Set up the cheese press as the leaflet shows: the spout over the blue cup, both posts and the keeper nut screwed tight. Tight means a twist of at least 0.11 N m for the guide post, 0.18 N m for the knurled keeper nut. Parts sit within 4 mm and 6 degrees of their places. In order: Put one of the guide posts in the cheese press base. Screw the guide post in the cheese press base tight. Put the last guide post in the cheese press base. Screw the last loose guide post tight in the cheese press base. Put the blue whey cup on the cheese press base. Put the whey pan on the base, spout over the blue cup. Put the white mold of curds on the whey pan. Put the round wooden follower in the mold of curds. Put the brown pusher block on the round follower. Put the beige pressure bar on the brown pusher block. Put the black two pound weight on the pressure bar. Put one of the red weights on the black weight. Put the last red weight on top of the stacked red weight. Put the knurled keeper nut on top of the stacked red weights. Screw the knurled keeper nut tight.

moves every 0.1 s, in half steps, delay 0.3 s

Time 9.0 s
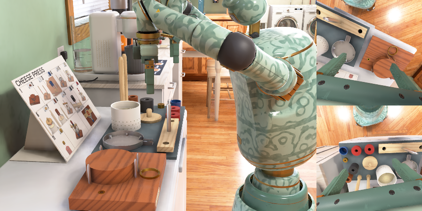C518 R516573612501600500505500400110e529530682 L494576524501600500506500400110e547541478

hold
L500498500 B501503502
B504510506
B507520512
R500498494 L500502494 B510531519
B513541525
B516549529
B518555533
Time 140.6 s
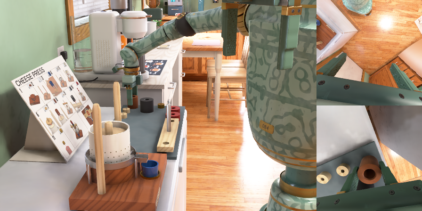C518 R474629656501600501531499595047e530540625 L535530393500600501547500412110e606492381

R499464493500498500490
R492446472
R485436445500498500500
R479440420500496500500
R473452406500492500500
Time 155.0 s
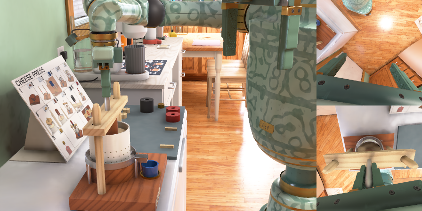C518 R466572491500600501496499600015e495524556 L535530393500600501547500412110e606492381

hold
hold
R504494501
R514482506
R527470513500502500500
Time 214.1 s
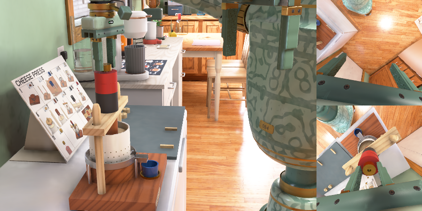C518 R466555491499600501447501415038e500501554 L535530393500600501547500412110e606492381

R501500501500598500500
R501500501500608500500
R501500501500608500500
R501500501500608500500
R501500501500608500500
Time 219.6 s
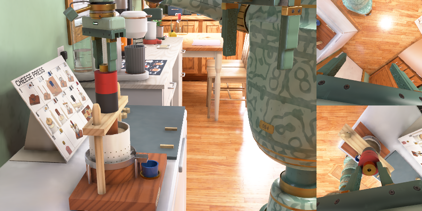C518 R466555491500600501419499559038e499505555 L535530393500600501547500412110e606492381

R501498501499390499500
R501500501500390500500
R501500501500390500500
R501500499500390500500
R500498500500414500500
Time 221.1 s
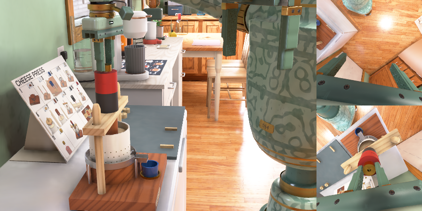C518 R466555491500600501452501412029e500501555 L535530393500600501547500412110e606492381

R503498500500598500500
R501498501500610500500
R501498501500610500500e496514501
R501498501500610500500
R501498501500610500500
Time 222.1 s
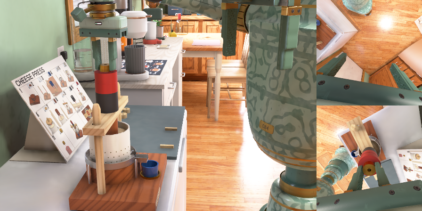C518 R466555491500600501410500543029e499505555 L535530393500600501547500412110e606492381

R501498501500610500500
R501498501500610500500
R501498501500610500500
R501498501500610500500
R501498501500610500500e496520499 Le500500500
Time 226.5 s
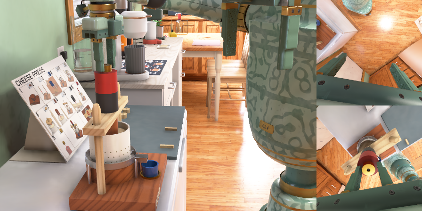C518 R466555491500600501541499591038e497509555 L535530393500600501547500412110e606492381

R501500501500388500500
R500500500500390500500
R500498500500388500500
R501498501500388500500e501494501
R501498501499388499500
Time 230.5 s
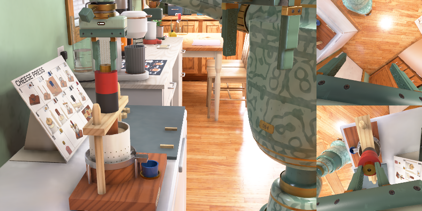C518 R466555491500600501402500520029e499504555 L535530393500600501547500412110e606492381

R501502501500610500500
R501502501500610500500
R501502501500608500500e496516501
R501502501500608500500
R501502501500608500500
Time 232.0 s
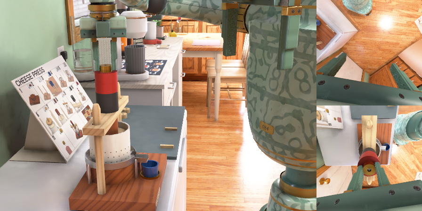C518 R466555491500600501600500499030e496514555 L535530393500600501547500412110e606492381

R500500500500544500500
hold
R501500501500502500500
hold
R501500501500500500540
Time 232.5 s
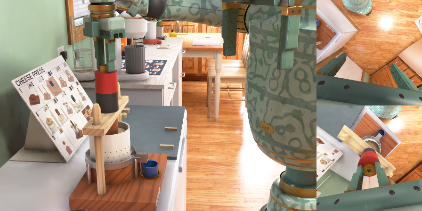C518 R466555491500600501570501428030e496518554 L535530393500600501547500412110e606492381

R501500501500500500540
R501500501500500500539
hold
hold
hold
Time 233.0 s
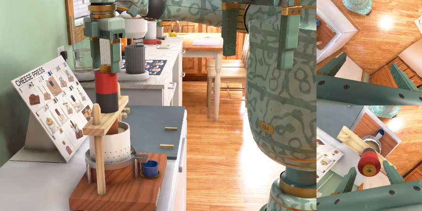C518 R466556491500600501569501428069e496518554 L535530393500600501547500412110e606492381

R501486501
R504464501
R522446509
R553442521
R577452534
R588470540
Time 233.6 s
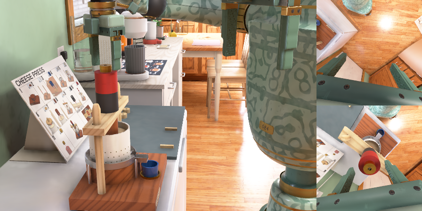C518 R467552491500600501569501428075e496516554 L535530393500600501547500412110e606492381

R583484537
R563494528
R538498516
R518500507
hold
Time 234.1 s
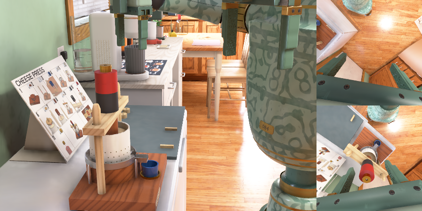C518 R485542499499600500569501428075e497512565 L535530393500600501547500412110e606492381

hold
hold
hold
hold
hold
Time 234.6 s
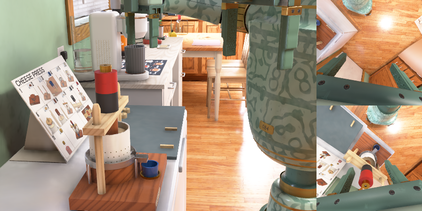C518 R490542501500600501569501428075e497512567 L535530393500600501547500412110e606492381

hold
hold
hold
hold
hold
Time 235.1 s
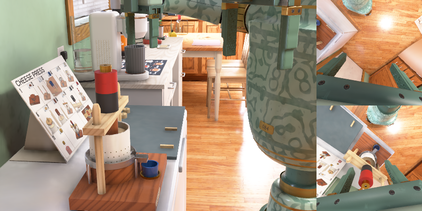C518 R490542501500600501569501428075e497512567 L535530393500600501547500412110e606492381

hold
hold
hold
hold
hold
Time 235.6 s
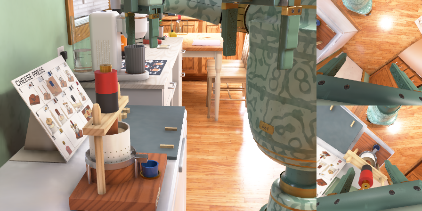C518 R490542501500600501569501428075e497512567 L535530393500600501547500412110e606492381

done
